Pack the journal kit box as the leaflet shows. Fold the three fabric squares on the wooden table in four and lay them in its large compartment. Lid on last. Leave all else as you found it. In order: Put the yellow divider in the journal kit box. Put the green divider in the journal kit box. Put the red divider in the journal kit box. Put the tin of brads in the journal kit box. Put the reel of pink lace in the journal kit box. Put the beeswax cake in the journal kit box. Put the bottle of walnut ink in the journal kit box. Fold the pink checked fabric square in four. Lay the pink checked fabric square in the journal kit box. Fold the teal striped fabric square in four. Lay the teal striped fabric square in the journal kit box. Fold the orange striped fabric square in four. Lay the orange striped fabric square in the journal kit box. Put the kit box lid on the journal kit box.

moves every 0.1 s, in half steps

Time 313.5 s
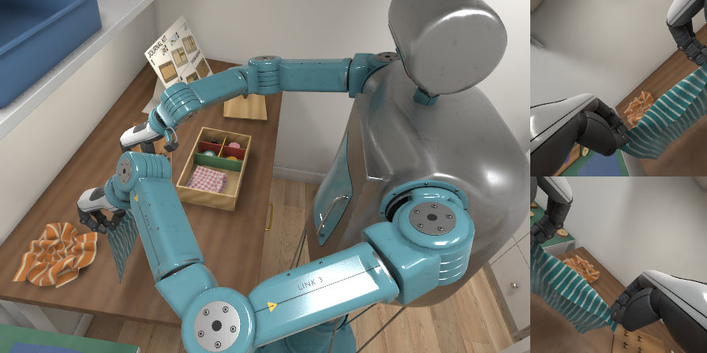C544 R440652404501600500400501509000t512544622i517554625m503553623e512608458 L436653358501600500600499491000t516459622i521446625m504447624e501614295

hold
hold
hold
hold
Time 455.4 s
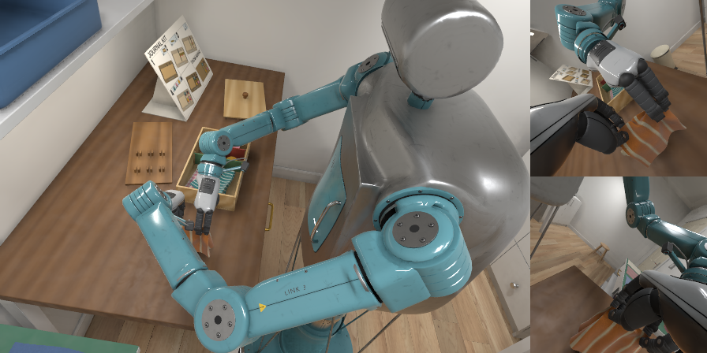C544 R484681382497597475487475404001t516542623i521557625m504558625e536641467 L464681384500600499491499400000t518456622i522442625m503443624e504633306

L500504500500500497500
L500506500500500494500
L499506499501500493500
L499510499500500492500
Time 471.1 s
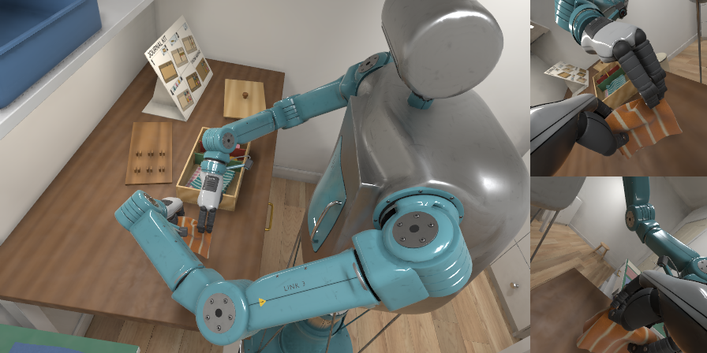C544 R485678382496597475487475404001t516542623i521557625m504558625e537641468 L465686383511599499490500400000t517458622i521443625m504443624e504633309

R503504500
L501504499
hold
L500500500
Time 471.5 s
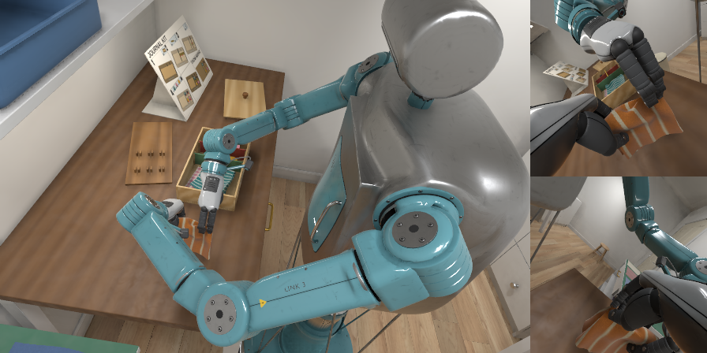C544 R486679382496597475487474404001t516542623i521557625m504558625e537641469 L465687382511599499490500400000t517458622i521443625m504443624e504634309

hold
hold
B500497500
B499486500
B499471500
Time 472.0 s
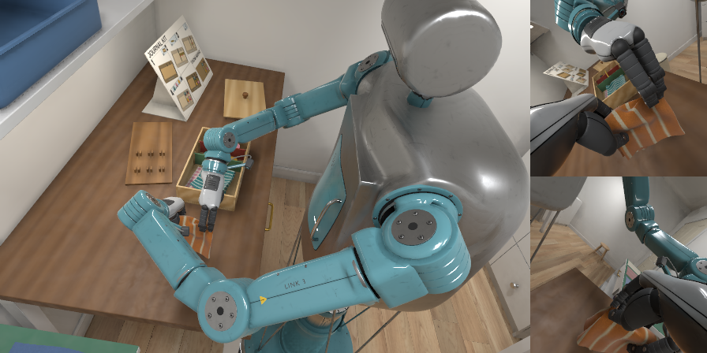C544 R486679385496597475488475404001t516542623i521557625m504558625e538641471 L466687385511599500490501400000t517458622i521443625m504443624e504634311

B498458500
B498454500
B499461500
B499476500
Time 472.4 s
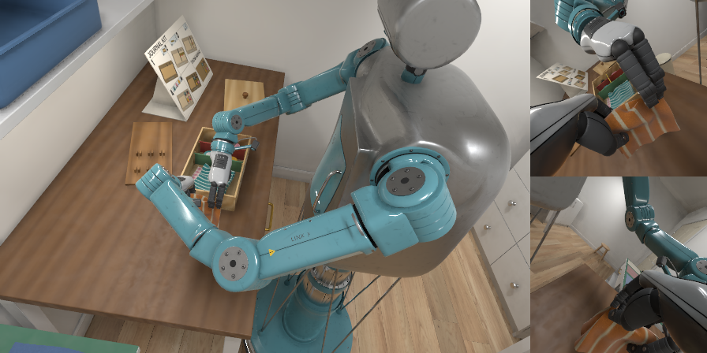C544 R489679404496597474487474404001t516542623i521557625m504558625e540641489 L469687405510599499490500400000t517458622i521443625m504443624e507634329

hold
B500500500
B500500500
B500498500
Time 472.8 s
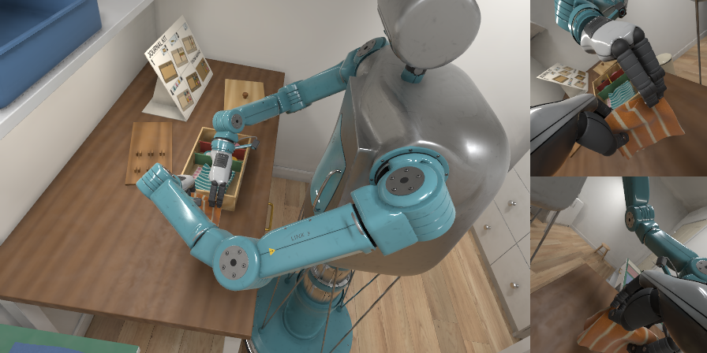C544 R489679404496597475488474404001t516542623i521557625m504558625e541641491 L469687405511599499490500400000t517458622i521443625m504443624e508634332

B500496500
B500495500
B500494500
B500493500
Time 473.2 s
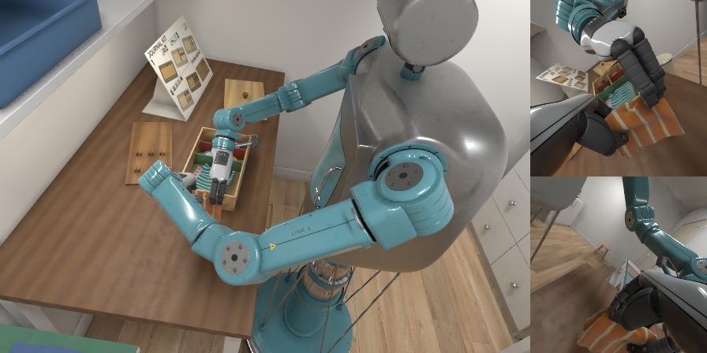C544 R490679407496597475487474404001t516542623i521557625m504558625e541641493 L469687407511599499490500400000t517458622i521443625m504443624e508634333

B500492500
B499492500
B499492500
B500491500
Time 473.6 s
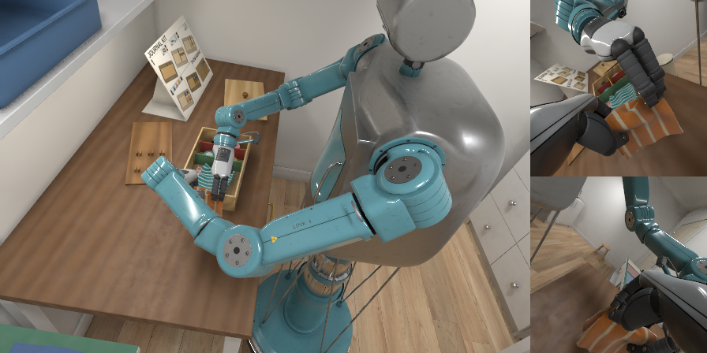C544 R490679410496597475488474404001t516542623i521557625m504558625e542641497 L470687411511599499490500400000t517458622i521443625m504443624e509634337

B500490500
B500490500
B499490500
B499490500
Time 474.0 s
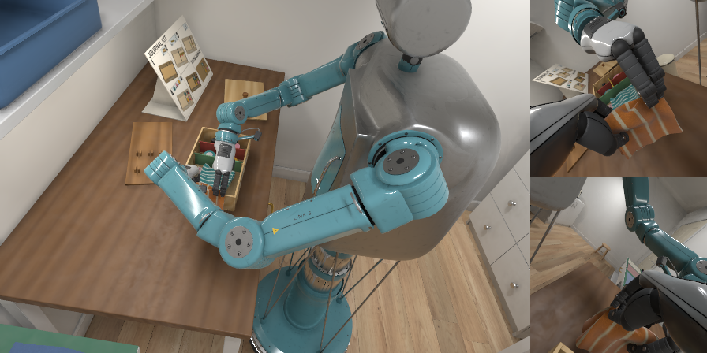C544 R491679415496597475487474404001t516542623i521557625m504558625e542641501 L470687415511599499490500400000t517458622i521443625m504443624e509634341

B500489500
B500489500
B500490500
B499490500
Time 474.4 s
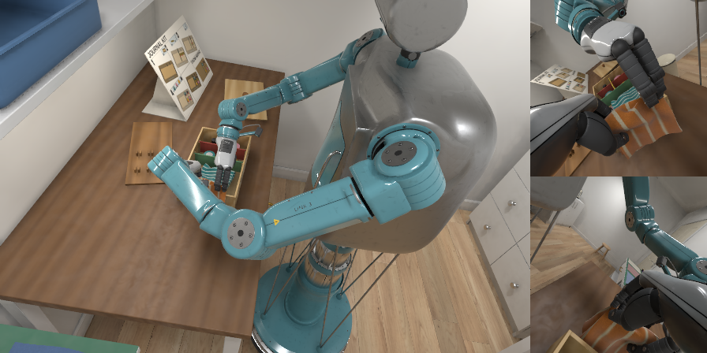C544 R491679420496597475487474404001t516542623i521557625m504558625e543641506 L471687420511599499490500400000t517458622i521443625m504443624e510634346

B499490500
B500491500
B500491500
B500492500
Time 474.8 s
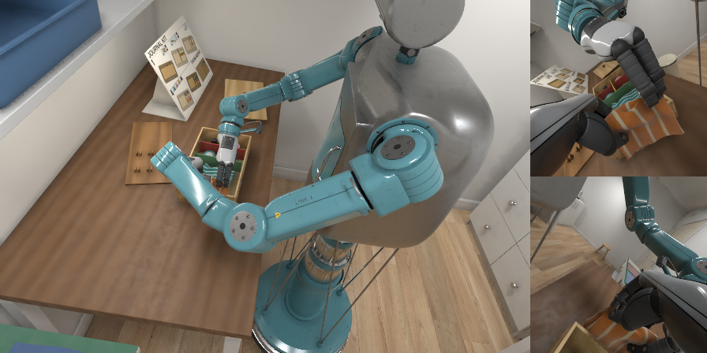C544 R492679424496597475487474404001t516542623i521557625m504558625e544641510 L471687424511599499490500400000t517458622i521443625m504443624e510634350

B500493500
B499493500
B499494500
B500495500
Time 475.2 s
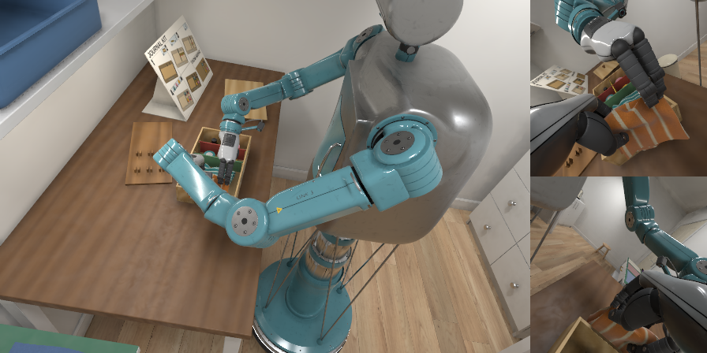C544 R493679426496597475488474404001t516542623i521557625m504558625e544641513 L472687427511599499490500400000t517458622i521443625m504443624e511634353

B500496500
B500497500
B500498500
hold
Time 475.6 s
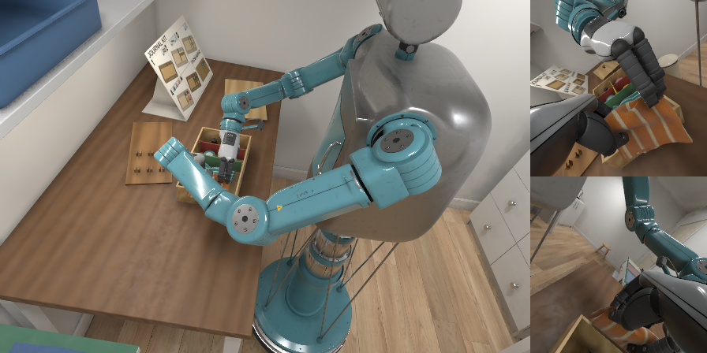C544 R493679428496597475488474404001t516542623i521557625m504558625e544641514 L472687428511599499490500400000t517458622i521443625m504443624e511634355

hold
B500499500
B500498500
B500497500
B500497500
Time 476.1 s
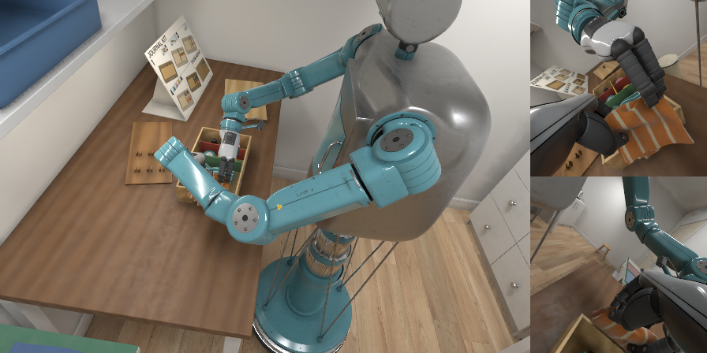C544 R493679428496597475487474404001t516542623i521557625m504558625e544641515 L472687429511599499490500400000t517458622i521443625m504443624e511634355

B500497500
B500496500
B500495500
B500495500
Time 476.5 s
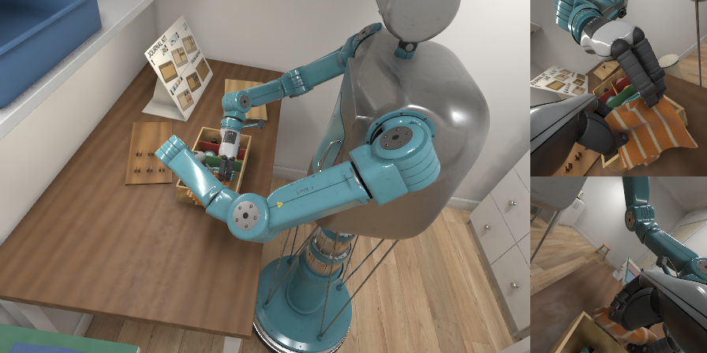C544 R493679430496597475488474404001t516542623i521557625m504558625e545641517 L472687430511599499490500400000t517458622i521443625m504443624e511634357

B499495500
B499495500
B500495500
B500495500
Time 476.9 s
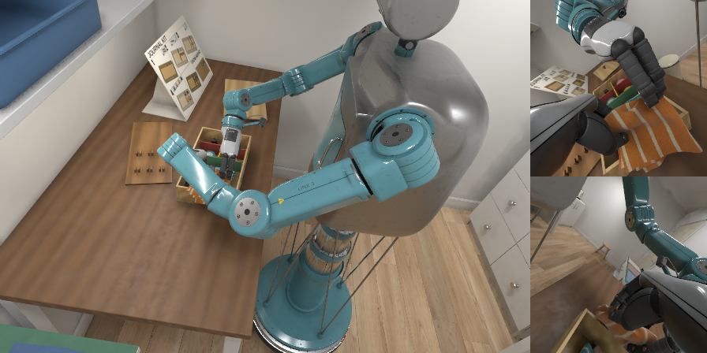C544 R494679432496597475488474404001t516542623i521557625m504558625e545641519 L473687433511599499490500400000t517458622i521443625m504443624e512634359

B500496500
B500496500
B500496500
B500497500
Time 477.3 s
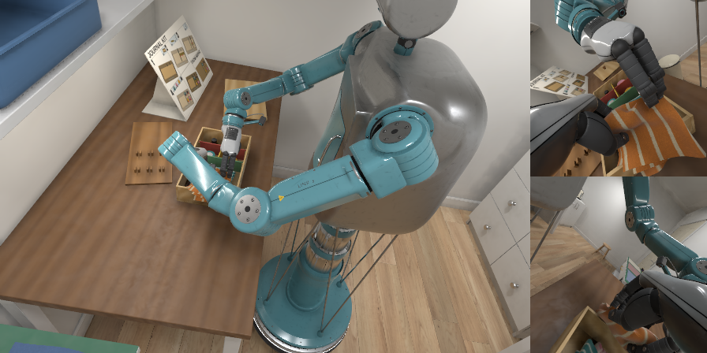C544 R494679434496597475488474404001t516542623i521557625m504558625e545641521 L473687434511599499490500400000t517458622i521443625m504443624e512634361

B500497500
hold
hold
hold
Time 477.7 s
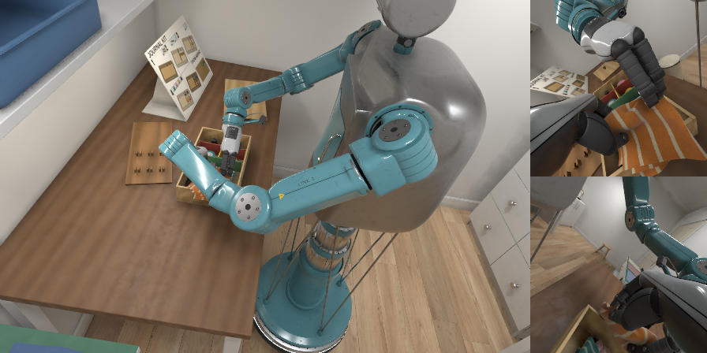C544 R494679435496597475488474404001t516542623i521557625m504558625e545641521 L473687435511599499490500400000t517458622i521443625m504443624e512634362

hold
hold
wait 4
R500500503 L500500503
R500502506
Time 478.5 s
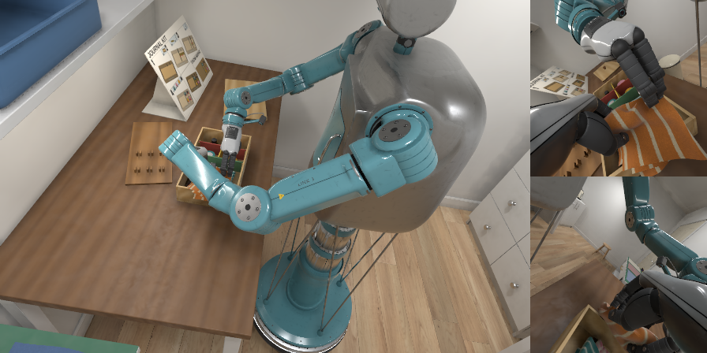C544 R494679435496597475488474404001t516542623i521557625m504558625e545641522 L473687435511599499490500400000t517458622i521443625m504443624e512634362

R502506510497500500500 L502502507500500503500
R501508514 L501502511
R501510520497502500500 L502504515500502503500
R501512523497502500500 L501504520500502503500
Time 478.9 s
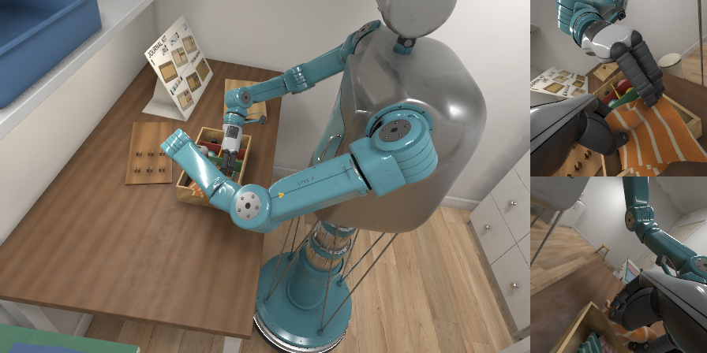C544 R494680438496596473487473405001t516542623i521557625m504558625e548641523 L473688437509600499490500401000t517458622i521443625m504443624e512634363

R501514525497502500500 L502504521500502503500
R503514527494500500500 L501502520502500504500
R503514527 L501504520500500506500
R503516527497502500500 L504506520
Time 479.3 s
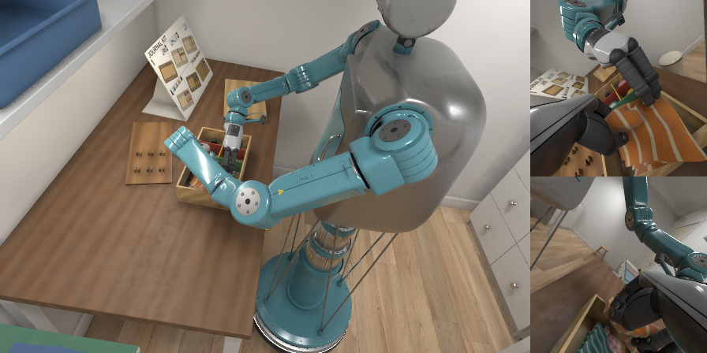C544 R495683443496595470487470406001t516542623i521557625m504558625e551642526 L474689442506600499489500401000t517458622i521443625m504443624e512634366

R503516527494502500500 L502506518499502504500
R503516527 L502508518497500506500
R503516524496500502500 L504508517496500504500
R503518524494500500500 L504508517497500503500
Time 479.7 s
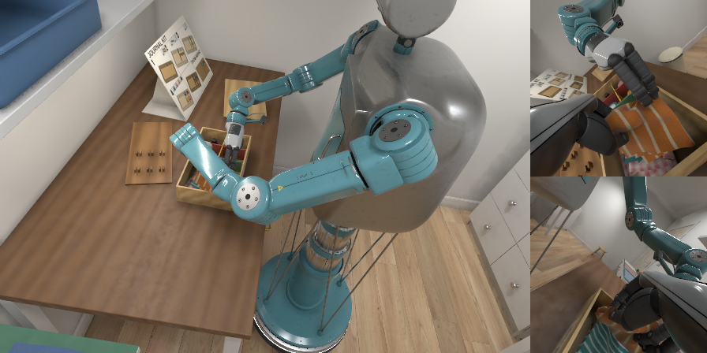C544 R495686449495594467486467407001t516542623i521557625m504558625e555642529 L474690446503600497489498401000t517458622i521443625m504443624e513634369

R505520524494500500500 L502508515496500504500
R504518525496500502500 L504508517496500504500
R504518522497500500500 L502510515496500504500
R502518521496500499500 L502512515497500503500
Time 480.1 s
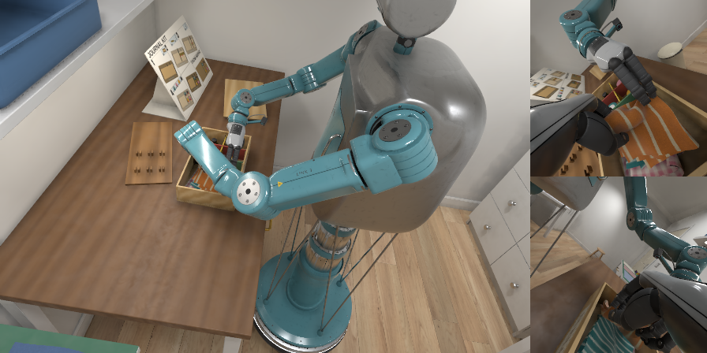C544 R496690454494593464486463408001t516542623i521557625m504558625e559643530 L475692449500600495489495401000t517458622i521443625m504443624e513634373

R502520521494500500500 L502512515496500502500
R504520520 L504514514494500500500
R504518517497500500500 L502512513494500500500
R502514513497500500500 L502510510496500502500
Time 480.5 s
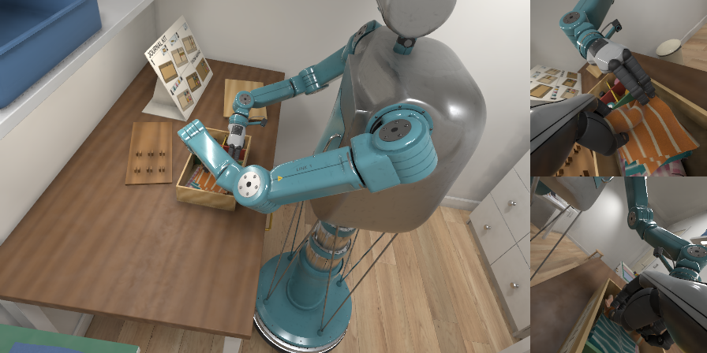C544 R497694458494592461486460409001t516542623i521557625m504558625e561644530 L475695452499600491489491401000t517458622i521443625m504443624e513634377

R500510508 L500508506
R500506506 L500506503
hold
hold
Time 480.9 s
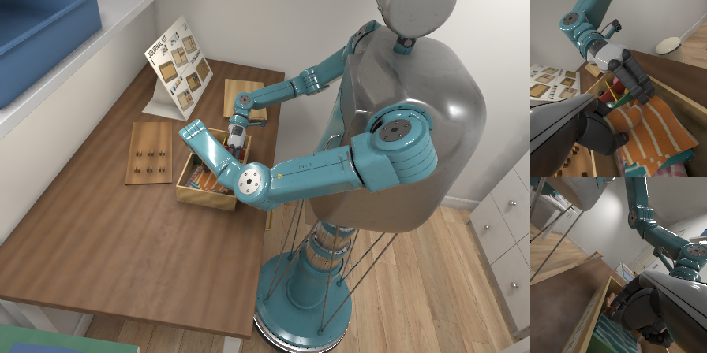C544 R497696459494592460487460409001t516542623i521557625m504558625e562645530 L475696453499600490489490401000t517458622i521443625m504443624e513634379

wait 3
R500502500
L499500499
R500502497 L498502496499500499500
L500502494
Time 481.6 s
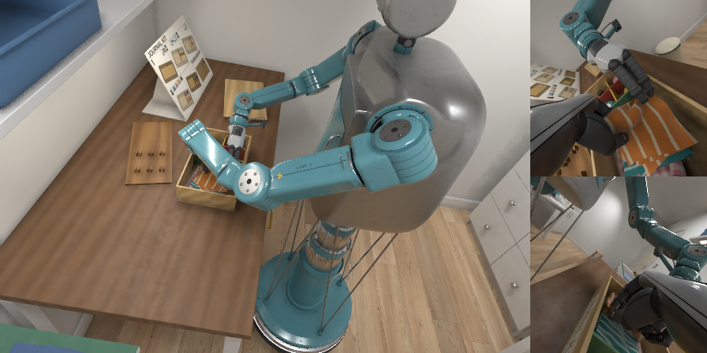C544 R497696459494592460487460409001t516542623i521557625m504558625e562645530 L475697452499599490489490401000t517458622i521443625m504443624e513634379

R500502497 L501502493
R500502497499500501500 L500504492499500501500i499515494
R501504496t502514494i500490496m501494497 L500504492t500489495i500510496m500502498
Rt500500499i500499499m500501499 L498502493t499504500i500498499m500495500
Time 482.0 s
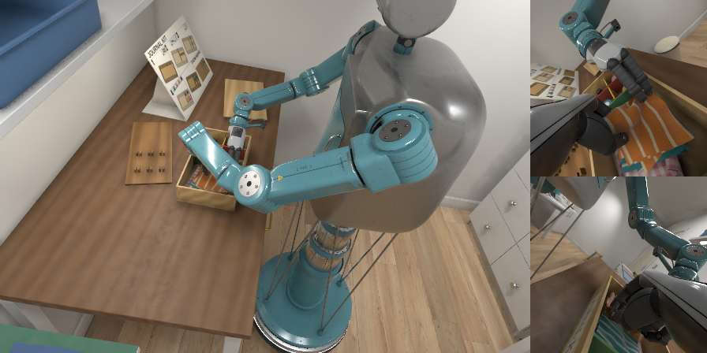C544 R497697458493591460487459410001t516541623i521557625m504558626e562645529 L475697451498599489489489401000t517458622i521443625m504442624e513634377

Rt500490501i500505500m500505499 L498502496t499514502i501491500m500490501
R500502500t499489502i500506501m500505500 Lt499517503i500489501m500490502
Rt499489501i500506501 Lt499513502m500494501
Rt500495501i500503501 Lt500505501
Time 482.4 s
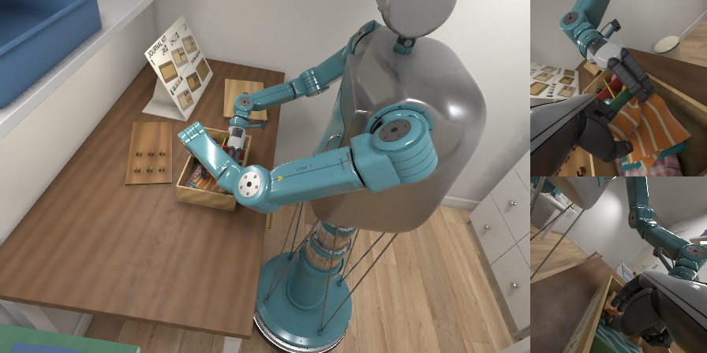C544 R497697458494591460487459410019t515530624i521564626m504564625e562645529 L475697450499599489489489401026t515474624i521433625m504433626e513634377

Rt500499500 Lt500501500
Ri500499500 Li500501500
Li500501500
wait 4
L500498500
R499498501501500499500 L500496503
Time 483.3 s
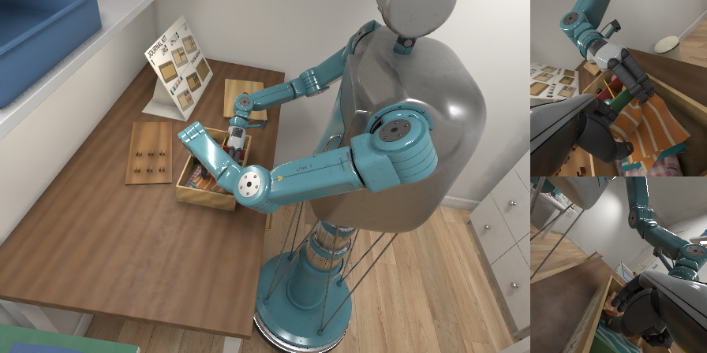C544 R497697458494591460487459410018t515530624i521563626m504564625e562645529 L475697450499599489489489401026t515474624i521433626m504433625e513634377

R500496503504500498500 L502494507501500499500
R500492506504500498500 L501490511504500498500
R500490506506500500500 L502484515
R500490508508500500500 L502480518506502500500
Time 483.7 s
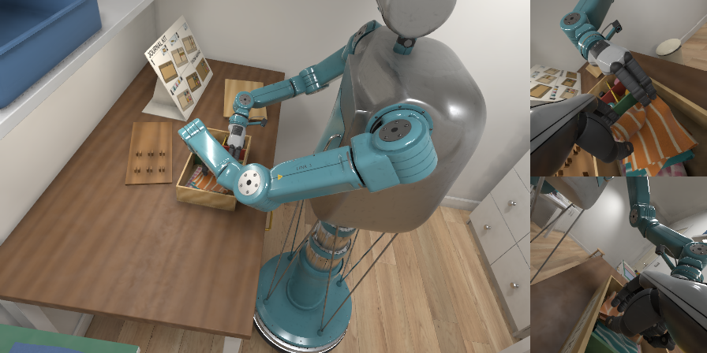C544 R497695459494593463486463408018t515530624i521563626m504564625e561644530 L476694453499600491489491401026t515474624i521433626m504433625e513634378

R500488508510500498500 L501480520506502500500
R500486508510500498500 L501478520507500498500
R499482507510500498500 L502478518507500498500
R500482508511500497500 L502476515508500500500
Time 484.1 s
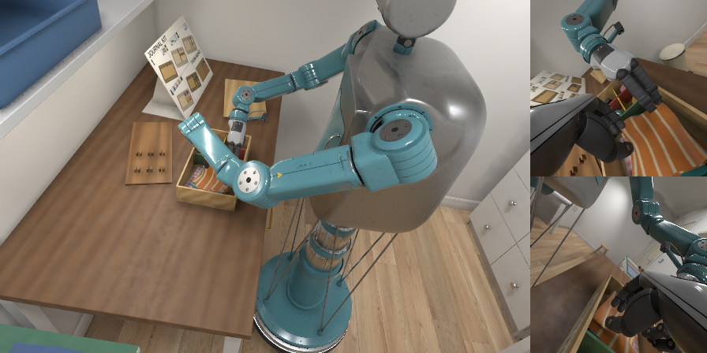C544 R497692461496595471486470406018t515530624i521563626m504564625e560641533 L476690457500600496488496401026t515474624i521433626m504433625e513633379

R502480504513500498500 L499474513508500500500
R499476499513500498500 L496474507
R498474496514500496500 L496474502503500500500
R498472493515500498500 L494474497
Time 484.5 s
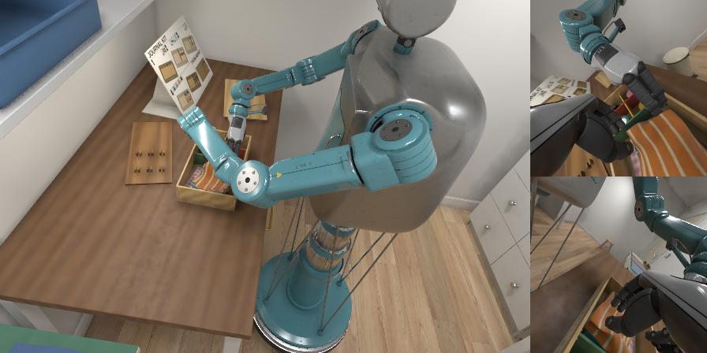C544 R497687462498598480485480403018t515530624i521563626m504564625e557638535 L475684459500600500488500401026t515474624i521433626m504433625e512632379

R498470487515500498500 L493476493
R499472483513500498500 L492478490
R496474480511500499500 L492480488
R495478479510498498500e471488490 L494482486
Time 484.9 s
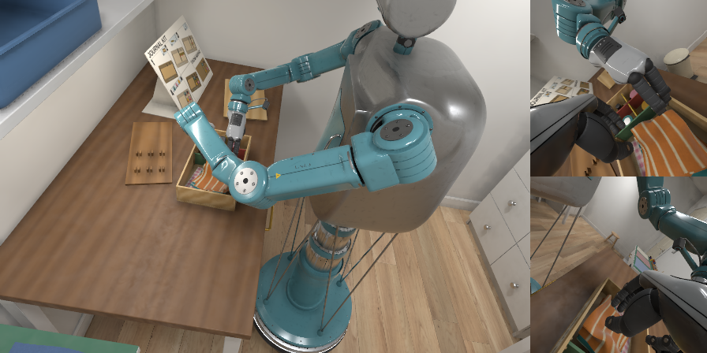C544 R496681458499599490485490402018t515530624i521563626m504564625e552636534 L474680457500600500488500401026t515474624i521433626m504433625e511631377

R495478476510498498500 L495484485
R495478479508500500500 L495484485
R495478479507500498500 L495484485
R496478480507500498500 L494484486
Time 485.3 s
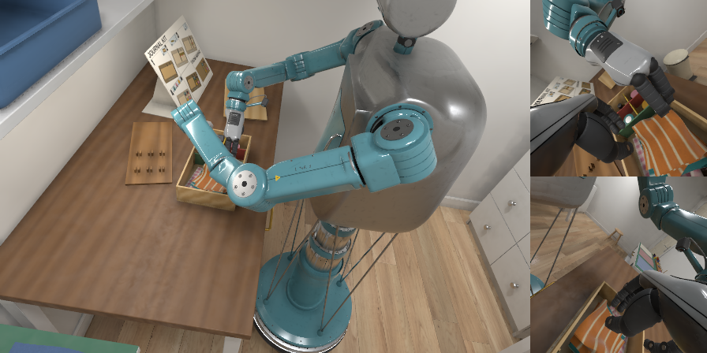C544 R495677454500600496486496401018t515530624i521563626m504564625e546634531 L473676453500600500488500401026t515474624i521433626m504433625e510630374

R496482483507500498500 L494488489
R498486485506500500500 L497490492
R498492490 L498492493
R500494494
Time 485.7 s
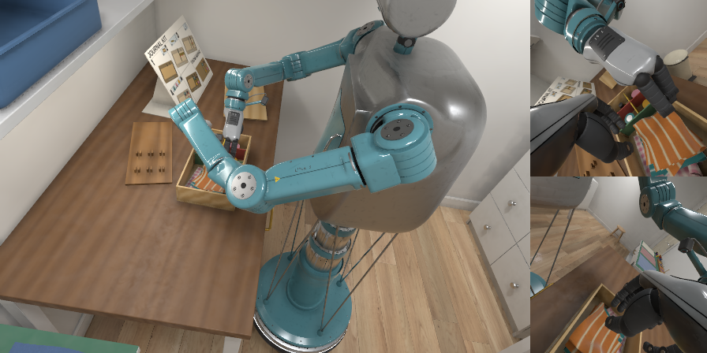C544 R495674451500600499485500401018t515530624i521563626m504564625e543633529 L472674452500600500488500401026t515474624i521433626m504433625e509629372

R499498499 L499498499
hold
hold
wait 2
R502498504501502499500t500495500i500505500m500505500 L498500496500498500500
